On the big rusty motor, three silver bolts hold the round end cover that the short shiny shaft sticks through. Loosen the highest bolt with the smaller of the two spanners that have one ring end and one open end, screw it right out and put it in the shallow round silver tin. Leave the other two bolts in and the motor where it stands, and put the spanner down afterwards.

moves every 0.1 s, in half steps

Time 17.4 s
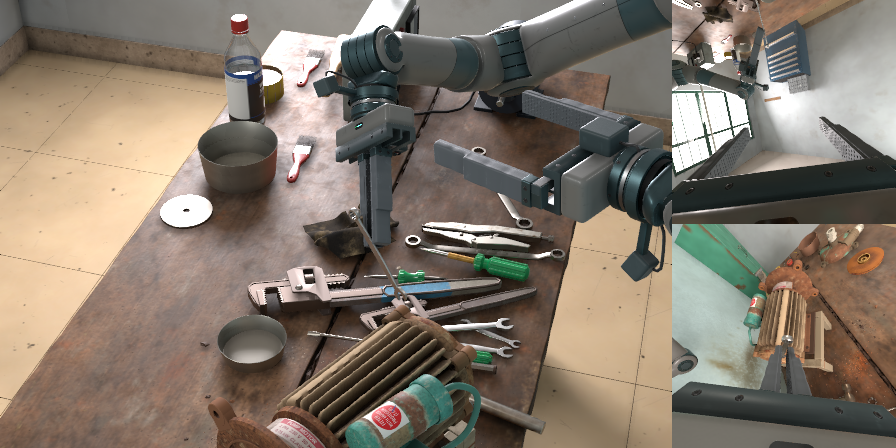C538 R508732530500561421447567552009e566724636 L535658490433514573427499432128e618724432

hold
hold
hold
R506504493
R509510490
R510514489
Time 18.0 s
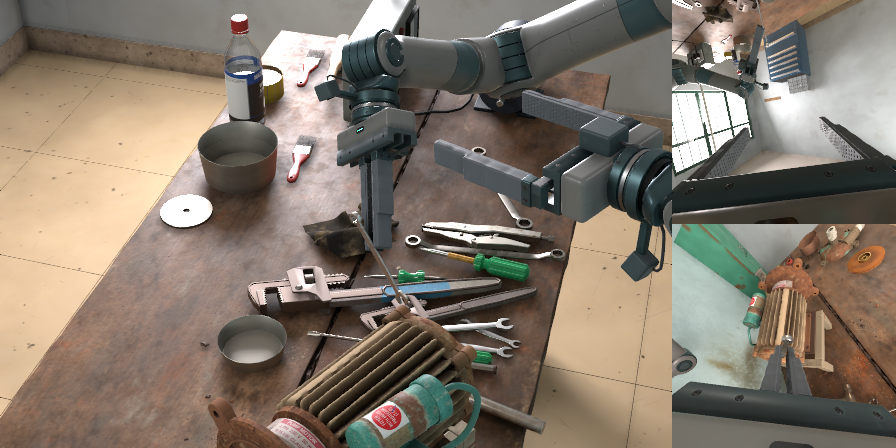C538 R509733529500561421447567552009e567725635 L535658490433514573427499432128e618724432

R510514489
R509514492
R509514492
hold
hold
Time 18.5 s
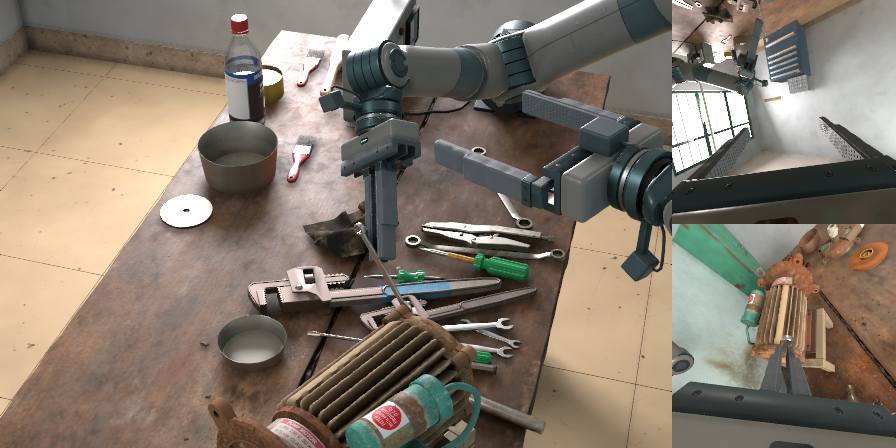C538 R510736528500561421447567552009e568726635 L535658490433514573427499432128e618724432

hold
R503502501496500495500
R501504502492500492500
R500506504489500490500
R500506504489500490519
R501504502
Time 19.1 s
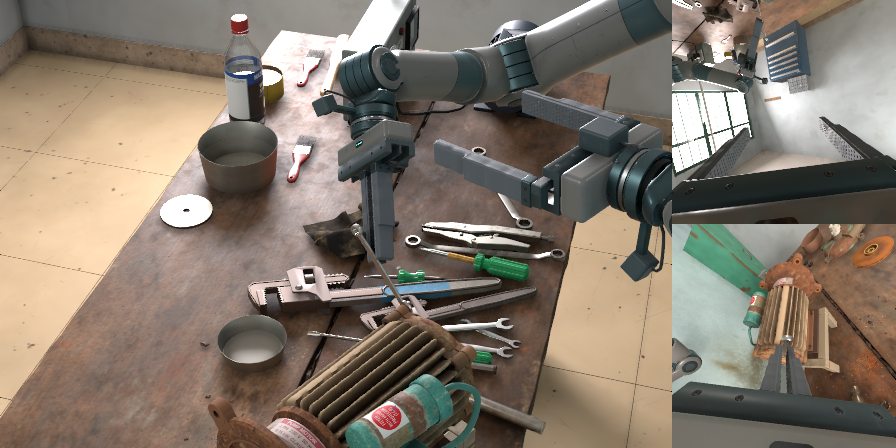C538 R510737528503557418451573548009e570728635 L534658490433514573427499432128e618724432

hold
hold
hold
hold
R499496498493510505500
R497496497486520513500e545534504
